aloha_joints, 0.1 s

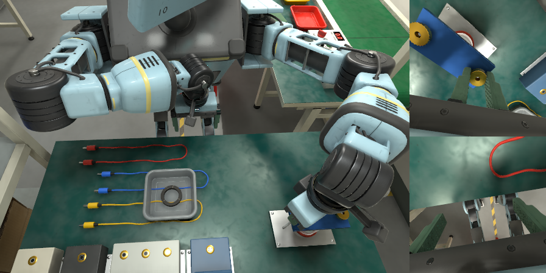R joints 144 6 -93 122 105 -79 115, 305 33 48, 0 1 -100, 0 -100 -1, 110. L joints 142 32 -92 72 101 -100 -115, 623 227 130, 0 0 -100, 41 -91 0, 24. Torso joints 264. Base. Camera 739 -3 644, -55 8 -83, 11 99 2
[2.470, 0.556, -1.613, 1.255, 1.769, -1.741, -2.007, 0.22, 2.521, 0.102, -1.627, 2.134, 1.837, -1.374, 2.000, 1.00, 0.264, 0.000, 0.000, 0.000]

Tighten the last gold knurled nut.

[2.462, 0.565, -1.597, 1.271, 1.759, -1.739, -2.510, 0.00, 2.520, 0.102, -1.628, 2.135, 1.836, -1.373, 2.001, 1.00, 0.264, 0.000, 0.000, 0.000]
